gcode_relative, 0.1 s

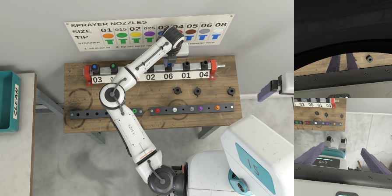R 300 -100 494, 0 0 -100, 0 -100 0, 128. L 534 226 112, 0 0 -100, 11 -99 0, 18. Base. Camera 46 279 1399, 25 2 -97, 6 -100 -1

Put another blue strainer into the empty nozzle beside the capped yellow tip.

T2 G91 G1 X0.0 Y0.0 Z0.0 A0.0 B0.0 C0.0 S33.3
